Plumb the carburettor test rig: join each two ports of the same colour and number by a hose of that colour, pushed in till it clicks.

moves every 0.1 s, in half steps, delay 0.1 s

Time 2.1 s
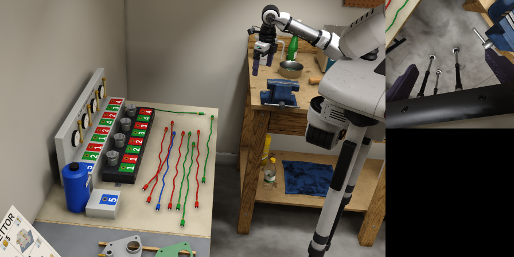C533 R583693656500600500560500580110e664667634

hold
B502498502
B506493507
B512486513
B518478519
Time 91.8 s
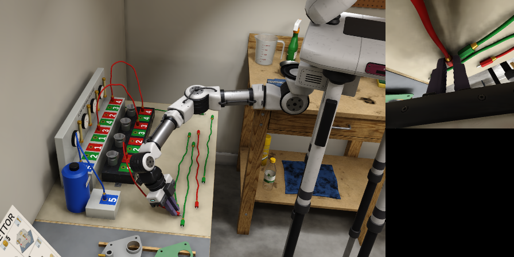C533 R501770525549587495535486592012e516701605

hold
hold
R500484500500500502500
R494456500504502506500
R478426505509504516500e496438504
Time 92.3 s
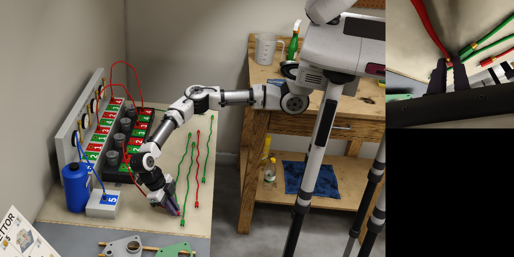C533 R500768525548587495536486592012e515698605

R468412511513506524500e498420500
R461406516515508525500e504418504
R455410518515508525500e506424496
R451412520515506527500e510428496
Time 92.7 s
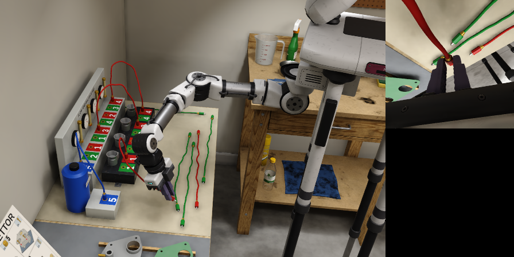C533 R493749527533594501543484589013e516681606

R447414522515506527500e512432492
R445418526515508525500e514436489
R441420528515508527500
R439424530517508527500
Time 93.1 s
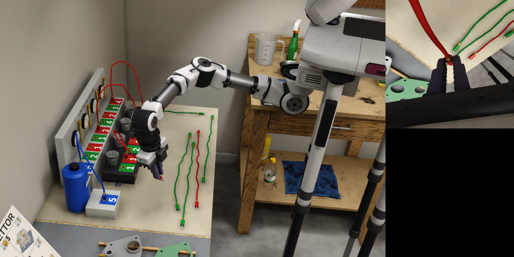C533 R483733532517598510550483585012e518671604

R435428533517508527500
R433432537515506527500
R430438543515506527500e516460489
R426448547515508527500e514466487
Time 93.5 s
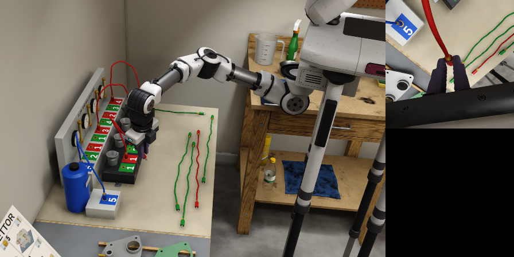C533 R467715540495597523559484579012e522659601

R422456551515508527500e510476490
R420474557515506527500
R420494561515506527500
R426520565515508527500
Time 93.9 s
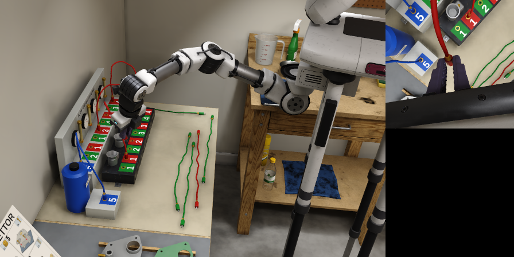C533 R450707552478591535566488574012e523656600

R432540565515508527500e487528521
R438556562517508527500
R444564560517508527500
R448566558515506527500
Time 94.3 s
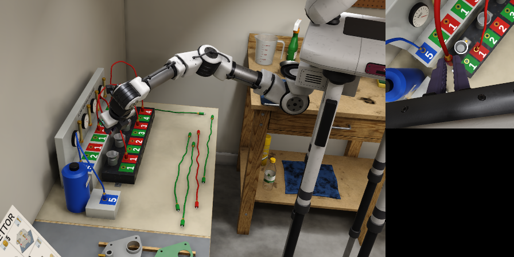C533 R438714565465582545572492569012e521661603

R448568558513506528500
R448566558513506524500
R448566558511504518500e490542504
R452564554504502510500e490540502
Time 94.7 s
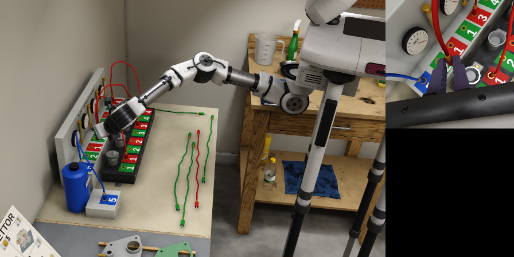C533 R426729578453568556576499565012e518670606

R456558550e492542504
R466544539e494536504
R477530527e494526500
R489514514e496512498
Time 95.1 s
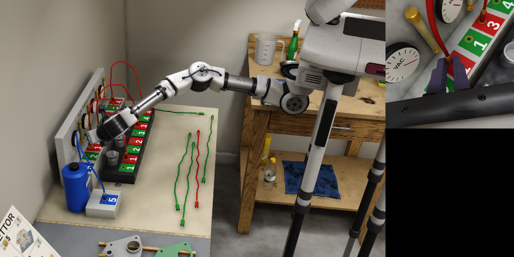C533 R417741589451565558576500564012e516678606

R496504504
hold
hold
hold
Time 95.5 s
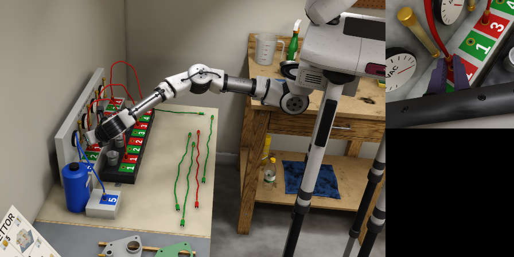C533 R416743591451565558576500565012e516680606

hold
R502508498
R502514498498500498500
R500518498
R500520500
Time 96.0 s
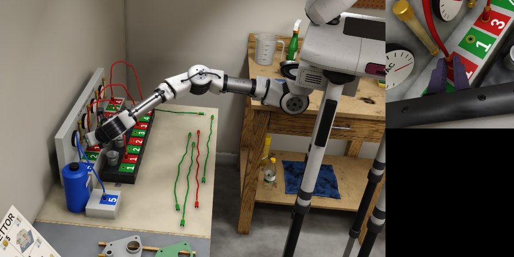C533 R416745590451566557576500565012e516681606

R500530500500500498500
R498542502498500496500
R498548502496500496500
R496552504
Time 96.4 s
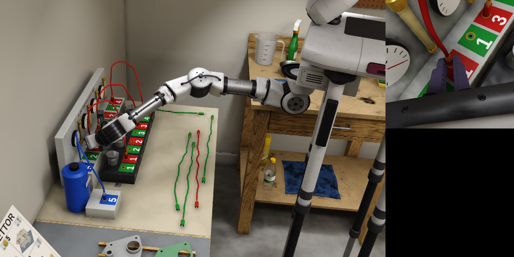C533 R416748590451565558577500564012e516684605

hold
R498542502494498492500
R500522502496498492500
R500500500498498494500e502484504
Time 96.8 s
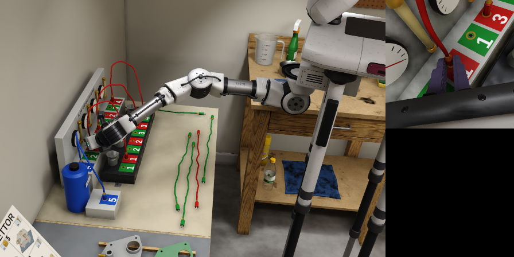C533 R416748590450564558576501564012e516685605

R500494500498500496500
hold
hold
R500494500500500500514
hold
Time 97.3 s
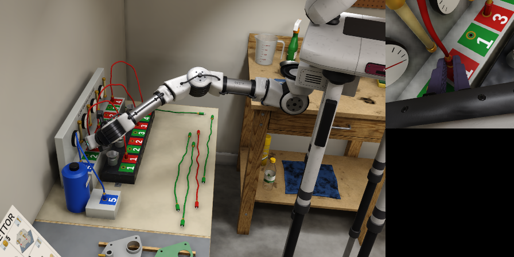C533 R416748590452566557576500565012e516683606

hold
hold
hold
R500502500
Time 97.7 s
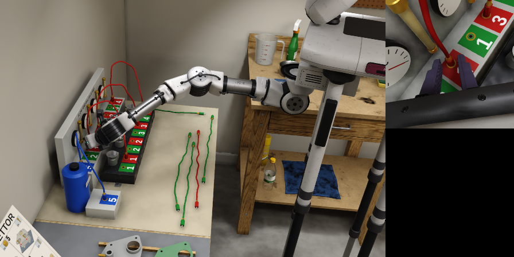C533 R416747590452566557576500565026e516682606

hold
hold
R513484485
R527466471500500500503
R538448456
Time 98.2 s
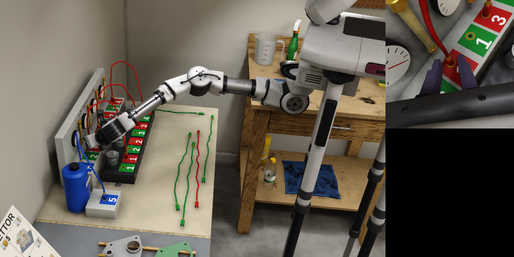C533 R418745588452566557576500565026e516679606

R546440448
R550436442498498494500e512448494
R550436442496494488503e514448493
R550434442493492484500e514454495
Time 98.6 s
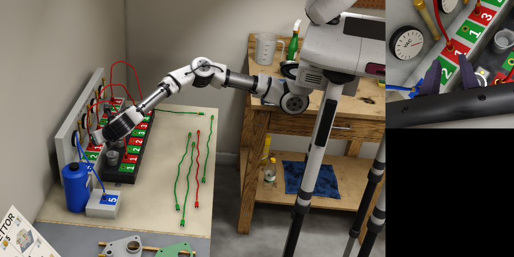C533 R427732577452568556575499566029e518668605

R550434444491492482500e512460496
R548434444491492482500e514462493
R550436448491492482500
R559440472491492482500e509478522
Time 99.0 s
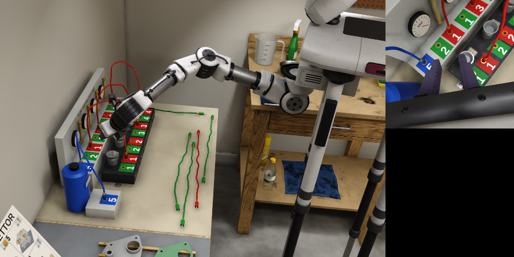C533 R438717564458577548571494571029e521660604

R566444501491492484500e512476552
R566460539491492482500
R561474568491492482500e518490599
R555488584491492482500e522502609
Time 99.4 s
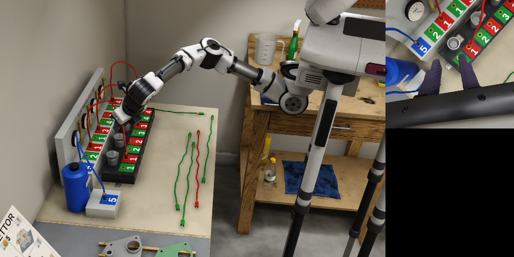C533 R450707565464584541566491575029e524656614

R550496590491492482500e530500605
R548500592493492482500e536498597
R546504592493492482500e540502593
R544508592491492482500e544508590
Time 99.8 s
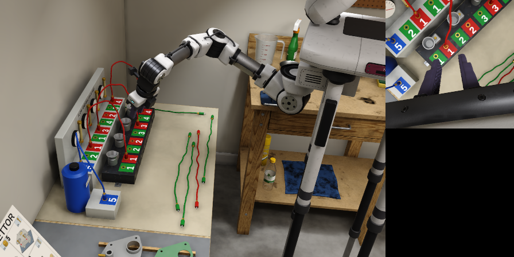C533 R463705585474591533558488580029e533656642

R542510594491492482500e547510584
R540510595491492482500e549514580
R540512593491492482500e549516572
R540514591493492482500e551518568
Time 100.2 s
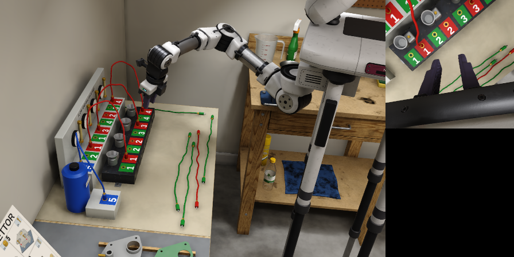C533 R472707605483595525551487585029e544658659

R538514593493492482500e550520562
R538514593491492480500e552518556
R538516591491492482500e556508548
R536518591491492482500e554510544
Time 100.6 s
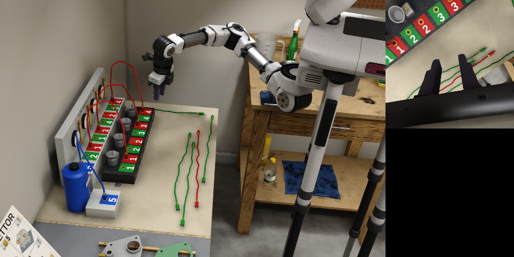C533 R481710625495598518544486589029e556662672

R536520591493492482500e550516540
R538522591493492482500e545522536
R538522591491492482500e545524534
R535524589491492482500e541526530
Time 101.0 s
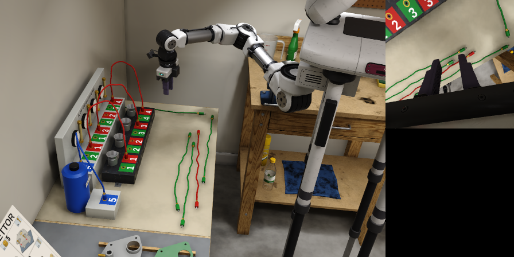C533 R489715645507599512536487592029e567666680

R537528589493492482500e543506522
R537530587493492482500e539492515
R537530587491492484500e533502515
R537536585491492484500e527520517
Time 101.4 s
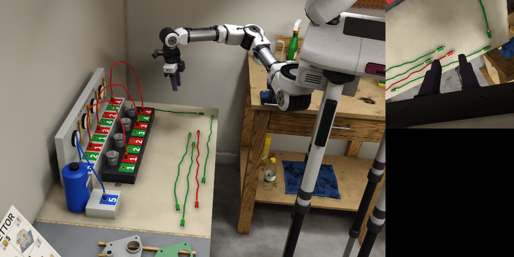C533 R498720664519598506529489595029e575668684

R537542583493492482500e522512511
R539546579493490482500e516508507
R541550574491490484500e514500505
R541558568491492484500e510508506
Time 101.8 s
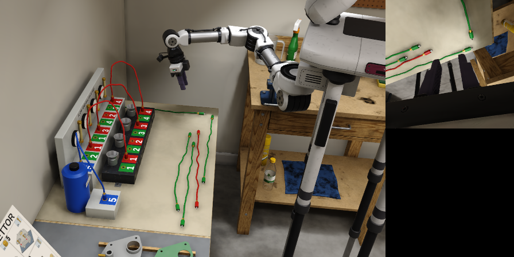C533 R507730681531595501521492597029e579670686

R542564560493492482500e504526508
R542576546493492482500e500534508
R539582532493492484500e494524504
R537584519493492484500e492526502
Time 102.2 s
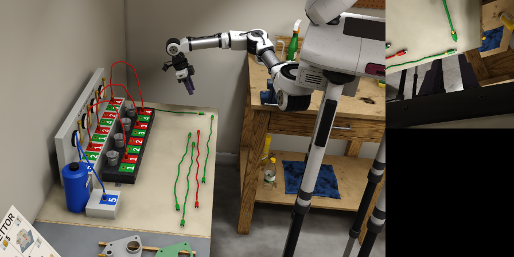C533 R515743692542591497515496599029e580674688

R532580509493492486500e490532502
R524564501496494492500
R516544499498498496500
R508522500
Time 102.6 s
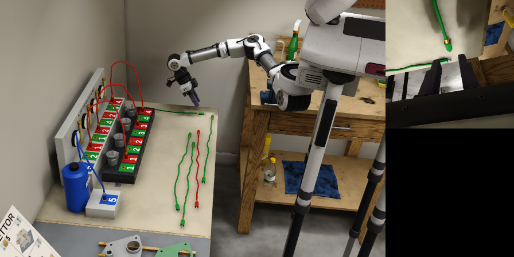C533 R523761694551586496509500600029e578682688

hold
hold
hold
R508518500500500498497
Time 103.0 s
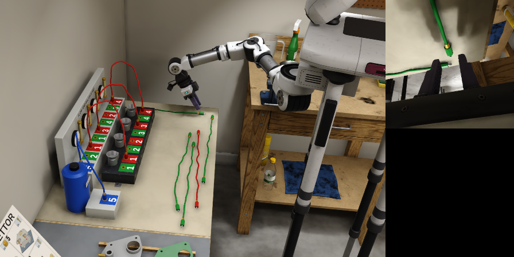C533 R523762695551586495509500600029e579682688

R514536499
R514538499
R512528500
R508520500
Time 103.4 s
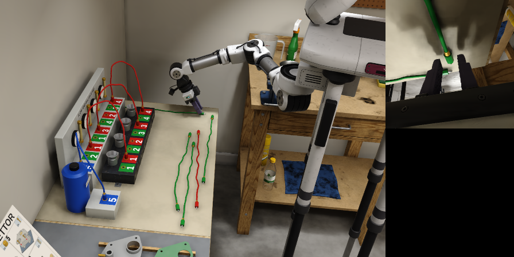C533 R526769694552585495509500600026e579686689

R504512500
R502506500
hold
hold
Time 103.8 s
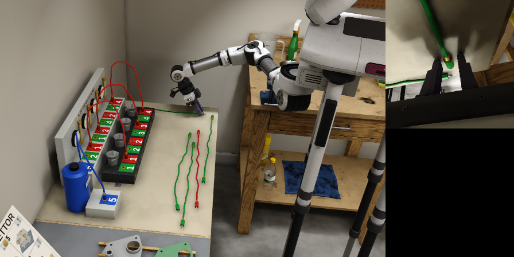C533 R527771694552586495509500600026e580687689

R500500500500500500474
hold
hold
hold
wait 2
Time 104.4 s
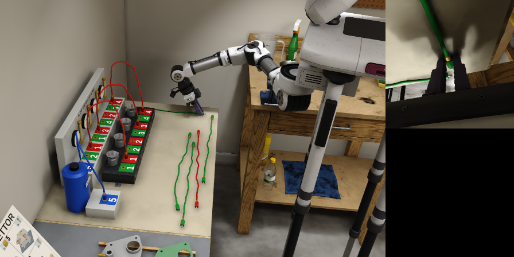C533 R527771694552586495509500600012e580687689

hold
hold
hold
R496476500500500502500e498478498
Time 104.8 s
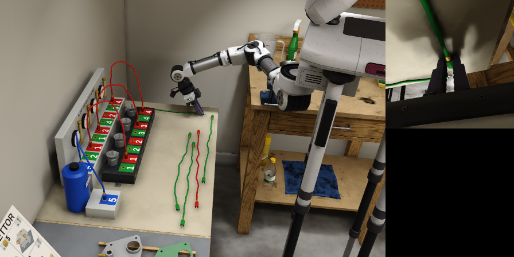C533 R527771694552586495509500600012e580687689

R490450498500500504500
R488424494498502510500
R486408491497502516500
R486402489497502518500e536446501
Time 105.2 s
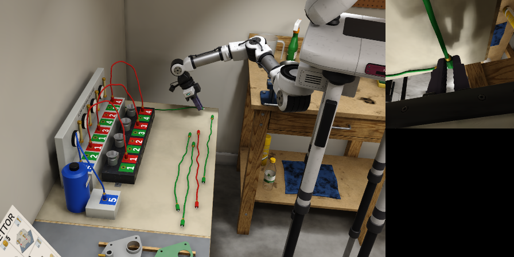C533 R525762694548587495510500600012e582681689

R485402485497504518500e534444497
R485402483499504520500e536444495
R485402483499504520500e534454495
R485402481499504520500e532456493
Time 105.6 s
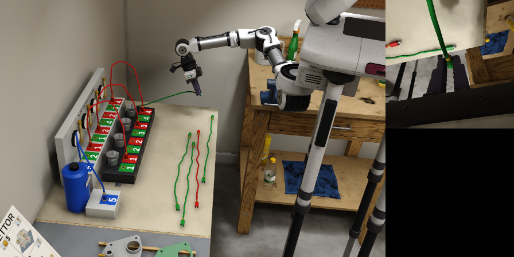C533 R521737690533594493512503599012e592667688

R483404479499504518500e528456489
R483404477499504518500e524456487
R483404475499502520500e524460487
R483406471499502520500
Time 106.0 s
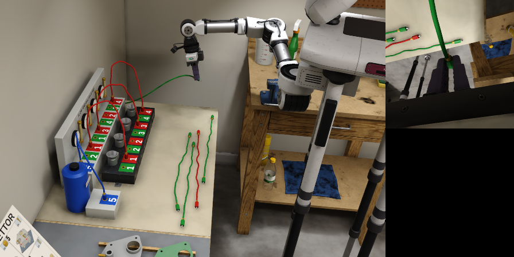C533 R517716686519598492514506599012e598657686

R481408467499504520500e514488495
R479410463499504520500e508492498
R476412459501502520500e504478490
R472416451501502520500e494484492
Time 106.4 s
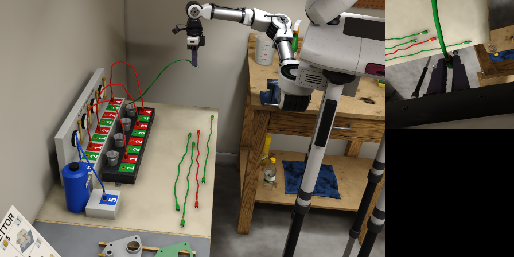C533 R513696678503600491516508598012e600653684

R470424441501502520500e486496497
R465440433501502520500e482498497
R463454423503502520500e472506499
R461472415503502520500e468508499
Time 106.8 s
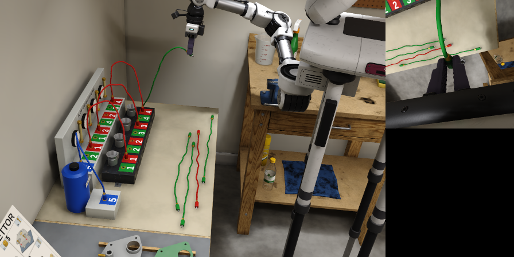C533 R506681665488599493516509598012e596653683

R459490412503502520500e468504497
R459510412501502520500e462522503
R461524411501502520500e460528506
R461536415503502520500e456536506
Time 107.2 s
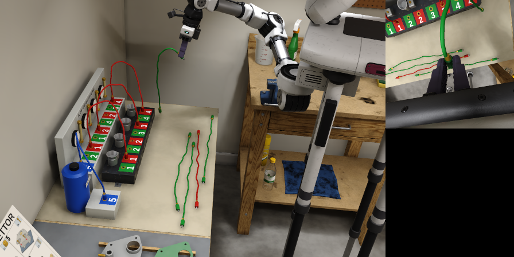C533 R496680646474596495516509598012e588656684

R461542417503502522500e454538504
R463548419503500522500e456530498
R465552423503500520500e464514493
R465556425503500520500
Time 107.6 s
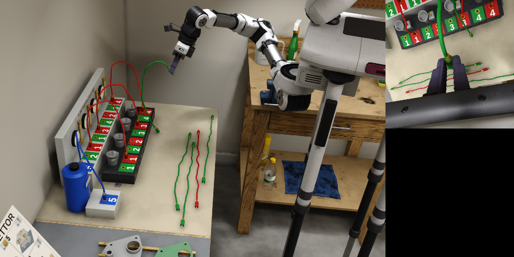C533 R488690628459591498516509598012e578662683

R465558425505500520500
R465560427505500520500
R465562429505500520500
R465564431505500520500e445508474
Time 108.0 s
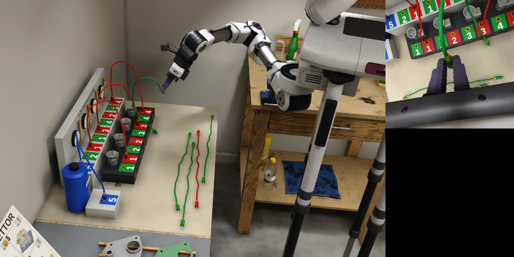C533 R480702612446584502515507599012e567664680

R465564431505500520500e441510470
R465564433505498520500e439518468
R465566435505498520500e434526463
R466568437505498520500e432532457
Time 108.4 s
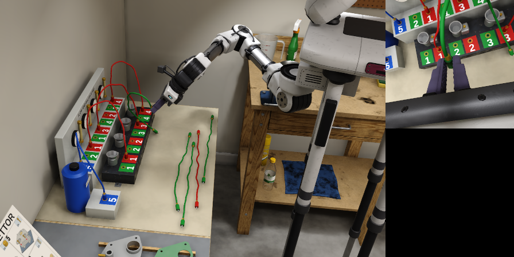C533 R472717597435576504513506599012e553668672

R466570437505498520500e432536453
R464570439505498520500
R462570441505498520500
R458572444507498520500
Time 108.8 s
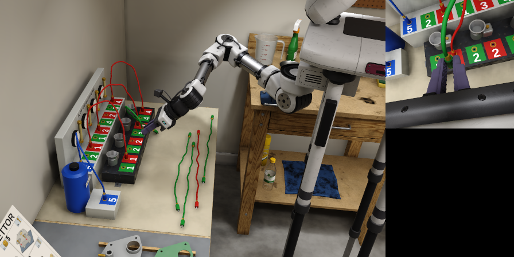C533 R464732583424565506511504599012e539677662

R456572450507498520500e448556444
R451570466505498518500e460550450
R447564484505498516500e473546463
R456550498504498510500
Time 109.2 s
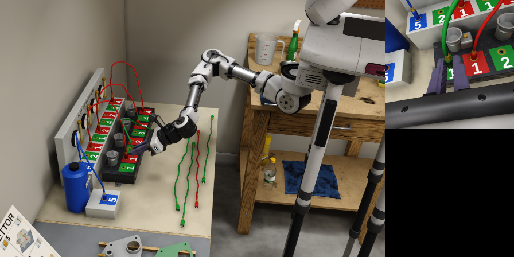C533 R454747574416554507509501600012e529689651

R468536503502500504500
R482518505
hold
R498500502
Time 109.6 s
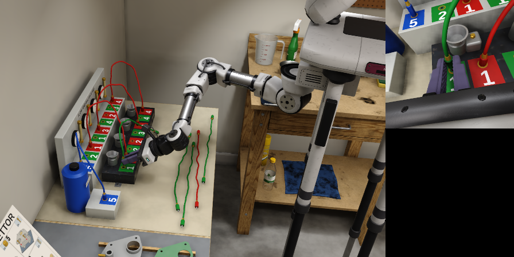C533 R449754574414551507508500600012e528692649

hold
hold
R500506500500500502500
R500514500500500504500
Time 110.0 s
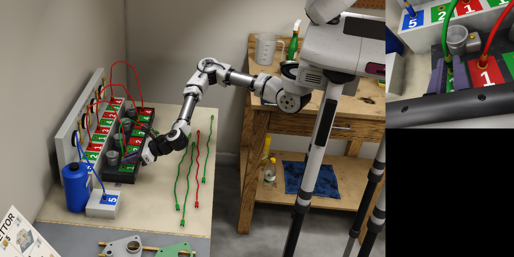C533 R449754574414551507508500600012e528693650

R500518500500500504500
R500520500
R498528500500500498500e498512496
R496542502e496518490
